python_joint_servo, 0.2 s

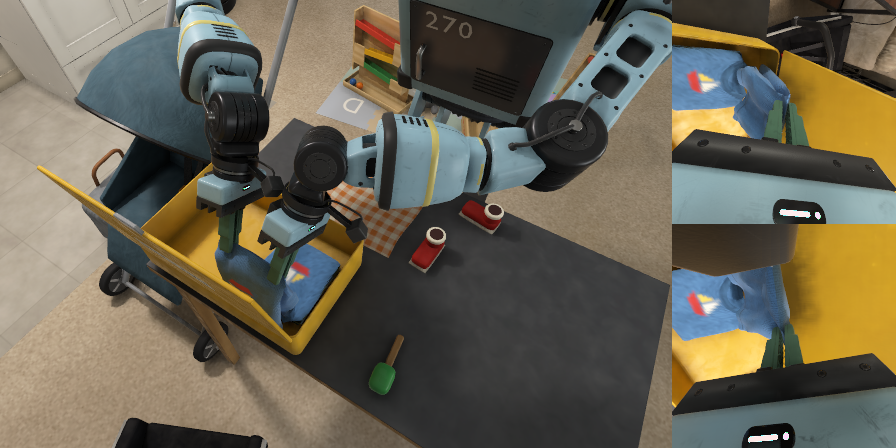R joints 104 38 -96 91 62 -59 -31, 633 -189 218, 50 10 -86, 86 2 50, 5. L joints 96 -5 -82 58 -131 71 152, 638 -86 219, 50 -11 -86, 86 -4 50, 7. Torso joints 460. Base. Camera 859 151 806, -49 -29 -82, -51 86 0
right.servo_j([1.817, 0.664, -1.670, 1.584, 1.080, -1.038, -0.548])
right.gripper.move(0.005)
left.servo_j([1.675, -0.081, -1.431, 1.020, -2.281, 1.243, 2.654])
left.gripper.move(0.007)
torso.move(0.460)
base.move(0.000, 0.000, 0.000)

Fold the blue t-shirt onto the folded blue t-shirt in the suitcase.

right.servo_j([1.791, 0.644, -1.674, 1.534, 1.058, -1.003, -0.560])
right.gripper.move(0.000)
left.servo_j([1.657, -0.105, -1.438, 0.950, -2.293, 1.192, 2.628])
